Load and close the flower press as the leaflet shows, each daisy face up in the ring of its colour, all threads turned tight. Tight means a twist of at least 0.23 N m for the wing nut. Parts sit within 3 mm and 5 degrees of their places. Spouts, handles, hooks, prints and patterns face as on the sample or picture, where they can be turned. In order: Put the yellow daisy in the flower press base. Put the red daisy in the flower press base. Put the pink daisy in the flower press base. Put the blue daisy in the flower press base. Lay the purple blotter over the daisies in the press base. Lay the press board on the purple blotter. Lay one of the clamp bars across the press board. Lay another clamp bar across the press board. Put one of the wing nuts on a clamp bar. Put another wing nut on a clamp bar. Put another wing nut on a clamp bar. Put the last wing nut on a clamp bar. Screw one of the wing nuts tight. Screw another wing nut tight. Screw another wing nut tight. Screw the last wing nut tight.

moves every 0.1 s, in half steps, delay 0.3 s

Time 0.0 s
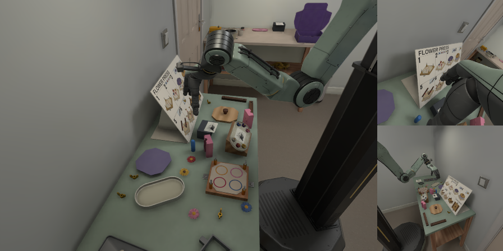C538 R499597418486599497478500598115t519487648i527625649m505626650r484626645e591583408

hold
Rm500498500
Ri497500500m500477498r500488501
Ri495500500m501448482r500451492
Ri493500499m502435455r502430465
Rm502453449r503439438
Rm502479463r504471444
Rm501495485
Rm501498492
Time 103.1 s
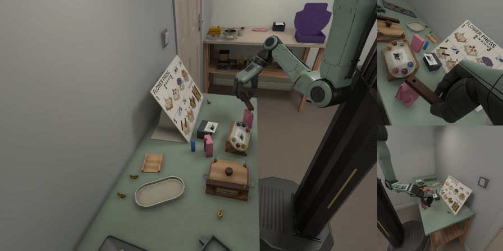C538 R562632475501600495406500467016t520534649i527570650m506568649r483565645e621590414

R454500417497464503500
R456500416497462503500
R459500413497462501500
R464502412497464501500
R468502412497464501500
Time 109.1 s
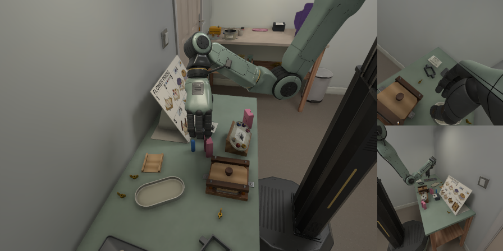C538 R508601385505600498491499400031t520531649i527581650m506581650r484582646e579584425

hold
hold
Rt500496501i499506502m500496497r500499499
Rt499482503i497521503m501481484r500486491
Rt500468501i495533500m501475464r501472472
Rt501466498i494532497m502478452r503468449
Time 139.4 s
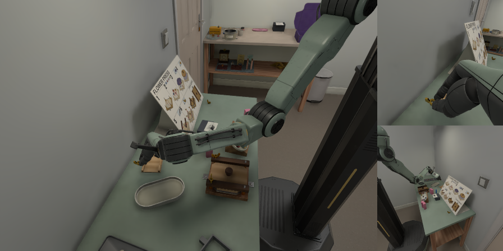C538 R458634382446584500494497600000t519543649i523561650m508554576r486552567e566606397

R594496487500470500500
R598500487500468500500
R599502485499466502500
R598502487500464500500t502511497i500498499
R598502487500464500500
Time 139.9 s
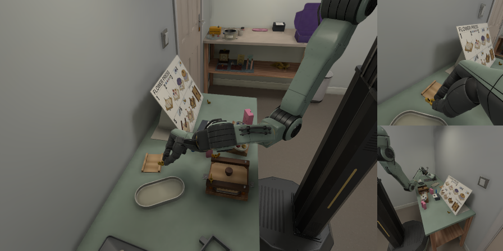C538 R482632378447583485468496595000t519543649i523561650m508554576r486552567e589619407

R599502485500464500500
R597502484501464498500
R597502484501464498500
R598504482501466498500
R598506482501468498500
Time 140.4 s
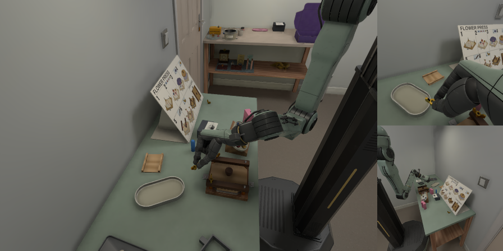C538 R509631373454583469439496579000t520543649i523561650m508554576r486552567e612625424

R596508482501468498500
R596512482501470498500
R583520483501476496500
R562528487501482498500
R538524490501488498500
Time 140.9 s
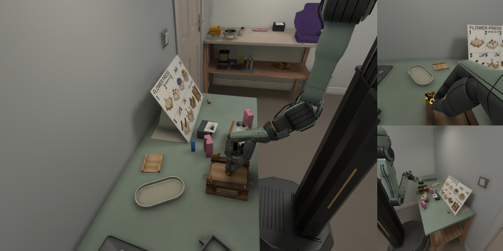C538 R536633368465584459419495558000t520543649i523561650m508554576r486552567e625623444

R517512495
hold
hold
R499502497499498497500
R494512494498500493500
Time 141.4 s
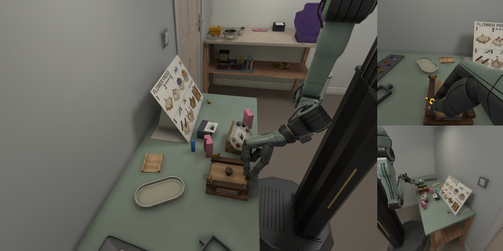C538 R546637367470585457414495550000t520543649i523561650m508554576r486552567e627621452

R491520490498500489500
R493524491497500490500
R495522496498500493500
R498520499
R500518500
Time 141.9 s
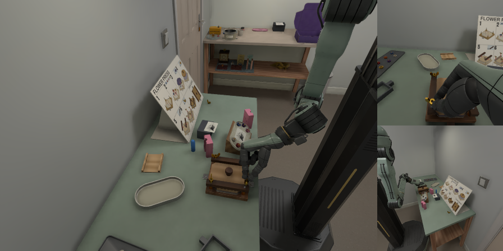C538 R545641365476586455413502550000t520543649i523561650m508554576r486552567e627622449

R502512501
hold
hold
hold
R500500500
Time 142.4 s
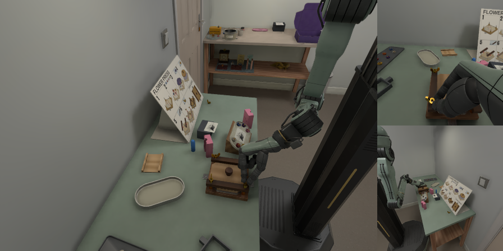C538 R545644365477586455413503550000t520544649i522562650m508554576r486552567e628622449

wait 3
Rt501509497i500498499
Rt500504499i500499500
Rt500499500i500501500
hold
Rt500499500i500501500
hold
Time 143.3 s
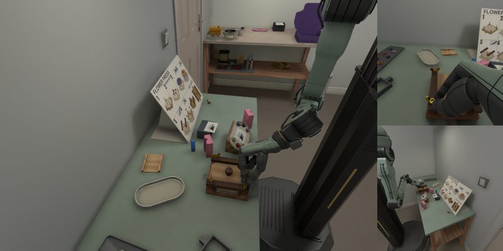C538 R545644365477586455413503550000t520543649i522562650m508554576r486552567e628622449

Rt500498500i499504501
Rt500495499i498510501m500499503r500499502
Rt500492499i497520501m500499507r500498507
Rt500495499i498517499m500500507r501497508
Rt499499500i499506498m500500507r501498508
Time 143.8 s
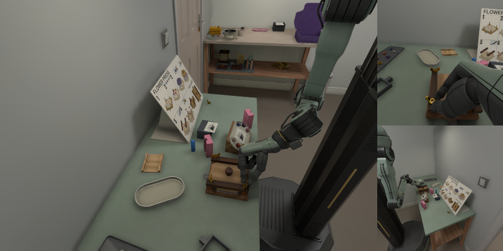C538 R544644365477586455413503550000t520540649i522563651m508554577r486552568e628622449

Rt499503500i500498499m500500506r500499505
Rm500499505r500500504
Rt500504500i500497500m500500503
Rm500500502
Ri500499500
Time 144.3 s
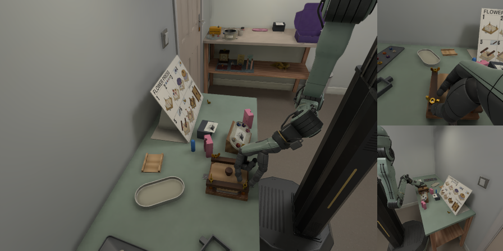C538 R545644365477586455413503550008t519537649i521575650m508553587r486549578e628622449

hold
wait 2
R500486500
R500470500
R500460500
R501460498
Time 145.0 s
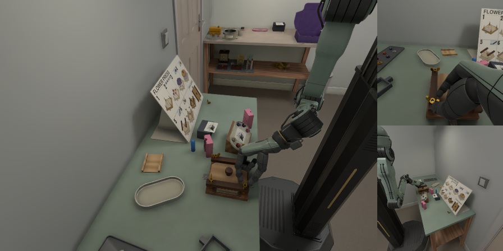C538 R545644365477586455413503550004t519539649i521573650m508553589r487549580e628622449

R500476500
hold
hold
hold
R500496500
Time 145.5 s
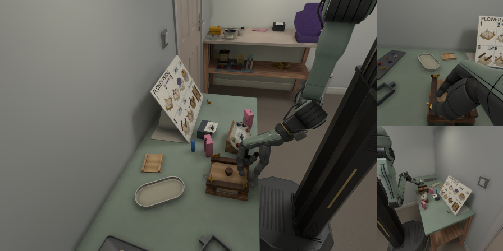C538 R545636365477586455413503550004t519539649i521573650m508553589r487549580e626622446

R501488498e500488500
R501474498e500472500
R500462500e500460500
R499452502e499458497
R500448500e498460495
R500454500e499460497
